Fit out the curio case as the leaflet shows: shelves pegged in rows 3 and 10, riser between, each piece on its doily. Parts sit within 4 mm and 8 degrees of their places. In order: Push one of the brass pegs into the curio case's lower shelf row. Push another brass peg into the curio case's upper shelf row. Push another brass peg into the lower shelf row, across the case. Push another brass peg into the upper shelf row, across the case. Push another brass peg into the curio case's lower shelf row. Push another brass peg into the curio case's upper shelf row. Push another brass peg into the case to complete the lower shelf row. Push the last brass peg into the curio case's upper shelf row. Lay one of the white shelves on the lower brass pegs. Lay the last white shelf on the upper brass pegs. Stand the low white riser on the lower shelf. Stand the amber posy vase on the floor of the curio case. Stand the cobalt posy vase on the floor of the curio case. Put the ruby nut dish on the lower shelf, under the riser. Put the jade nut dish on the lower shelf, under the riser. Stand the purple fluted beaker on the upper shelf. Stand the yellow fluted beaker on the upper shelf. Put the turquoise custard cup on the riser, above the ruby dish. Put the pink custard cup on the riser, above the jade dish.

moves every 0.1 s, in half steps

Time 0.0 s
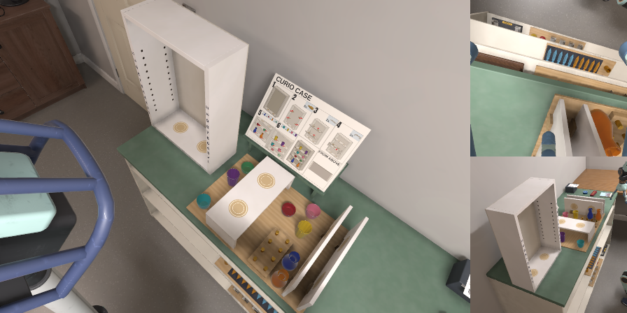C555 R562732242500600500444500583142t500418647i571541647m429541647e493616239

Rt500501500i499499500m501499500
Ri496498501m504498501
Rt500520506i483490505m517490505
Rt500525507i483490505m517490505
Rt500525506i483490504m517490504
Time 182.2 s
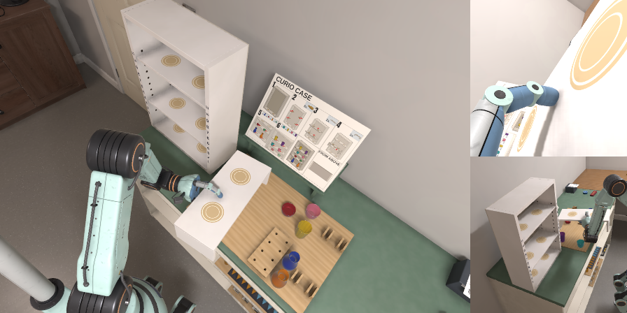C555 R497710351596490474509600496045t500503634i535525647m465529647e440634339

R384502474497468495500
R382506488497464495500
R386508509497462495500
R392510526497460495500
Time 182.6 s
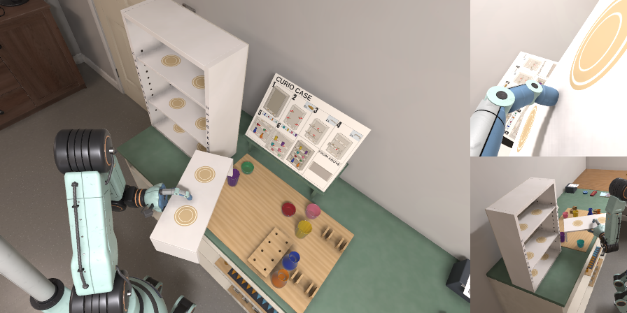C555 R472711351599487502513599497045t500503634i535525647m465529647e423633338

R400510542497456495500
R407508552497454495500
R418506560496456497500
R424504568496454497500
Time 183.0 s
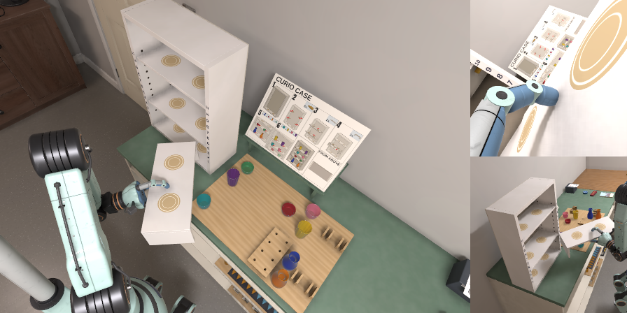C555 R453712364592486536516599499045t500503634i535525647m465529647e408635338

R434498569496454497500
R441494573497454499500
R447490576498452501500
R454488577496452502500
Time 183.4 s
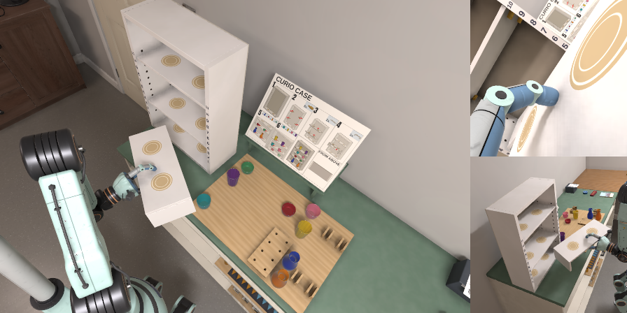C555 R440711380575487565515599502045t500503634i535525647m465529647e406634336

R461482578496454500500
R464478579496454500500
R468474579495454503500
R475474578495454503500
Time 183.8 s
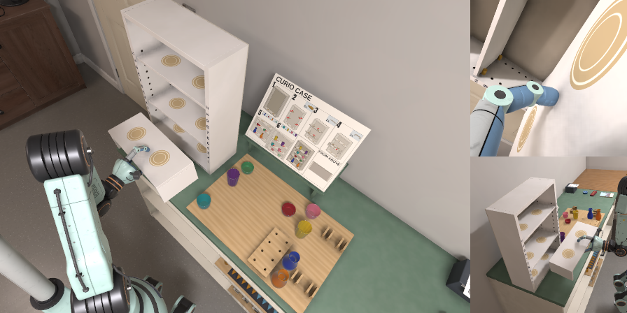C555 R432708396553491584513599502045t500503634i535525647m465529647e414628332

R483478576496464502500
R491484574498472501500
R499492564498482501500
R503498550
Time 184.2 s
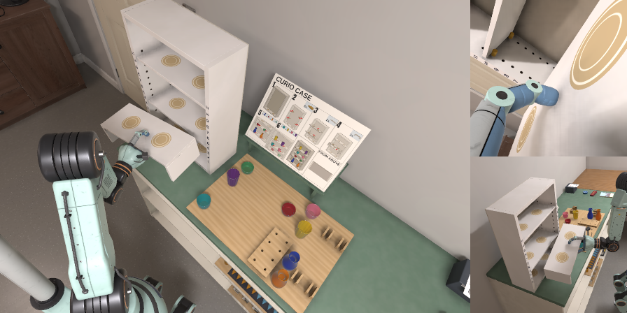C555 R429705413534494594512599502045t500503634i535525647m465529647e421626330

R503500528
R501500511
hold
hold
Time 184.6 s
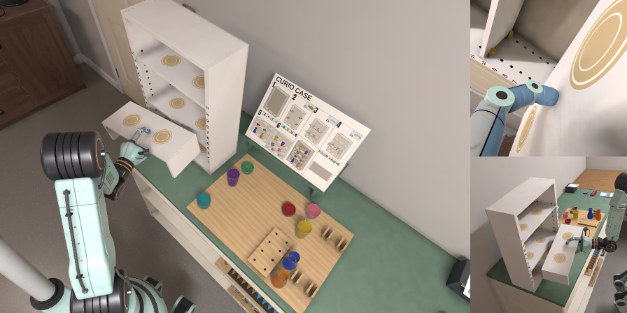C555 R430705415534494594512599502045t500503634i535525647m465529647e422627331

R505484506505504506500
R514472513506508512500
R519464520508510516500
R523462524508512516500
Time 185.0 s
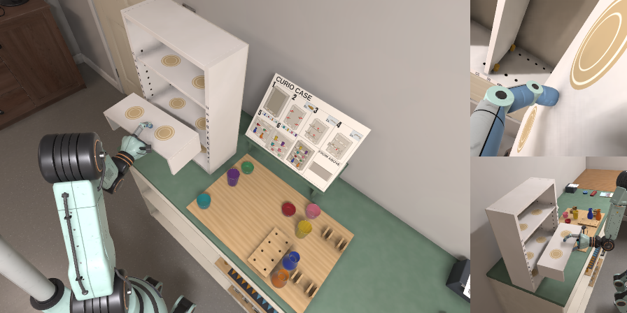C555 R433699419540493591503600507045t500503634i535525647m465529647e423625329

R525468528507510514500
R525478528505506509500
R529488530503504505500
R533494535
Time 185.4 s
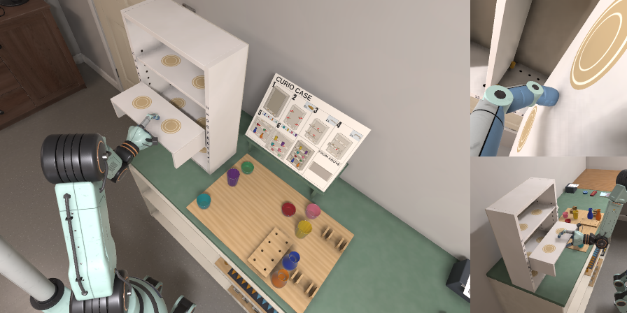C555 R439696425545493589497600509045t500503634i535525647m465529647e425624328

R539496541
R544498547
R550498553
R553498556
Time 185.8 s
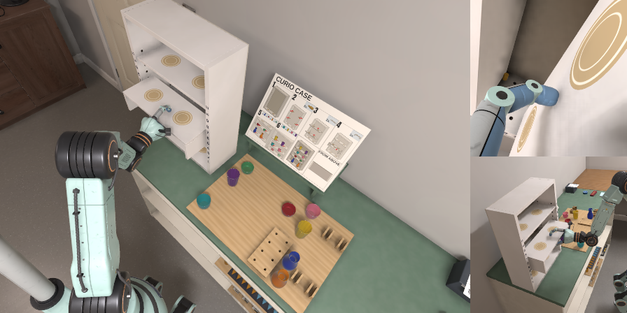C555 R449696437545493589498600509045t500503634i535525647m465529647e429627332

R555498560
R554496558
R550498553
R543500545
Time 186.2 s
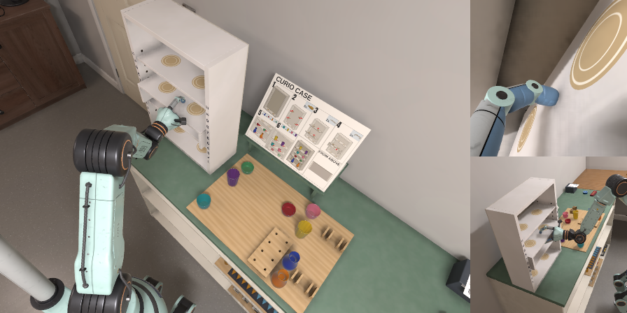C555 R460696449545493589498600509045t500503634i535525647m465529647e434632337

R530502536
R519502528
R508502521
R500502513
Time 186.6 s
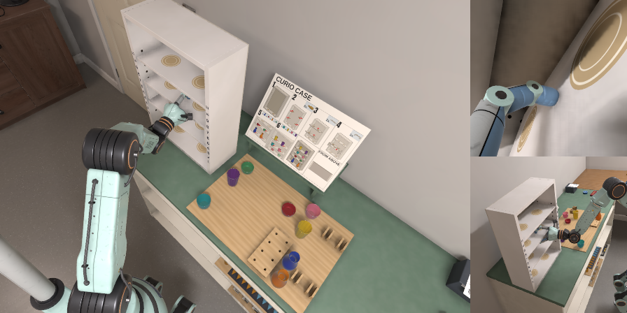C555 R464697455545493589498600509045t500503634i535525647m465529647e436636341

hold
R496498502
hold
hold
R508498503
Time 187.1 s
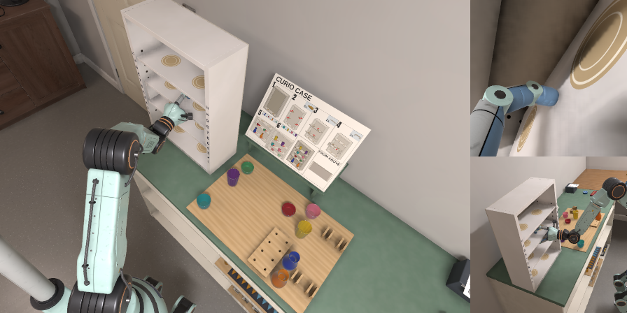C555 R464697455545493589498600509045t500503634i535525647m466529647e436636342

R517498503
R518496504
R510496506
R504496503
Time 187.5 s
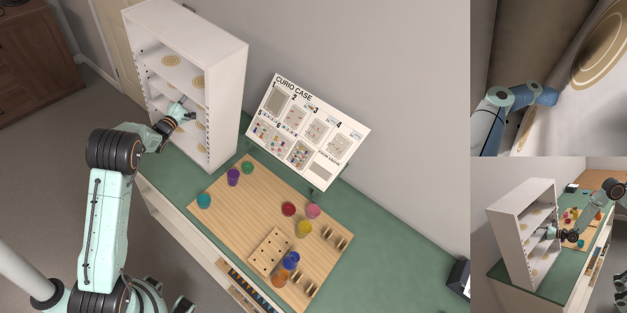C555 R467697456545493589497600509045t500503634i535525647m465529647e437637342

hold
hold
R495498496
R490498489
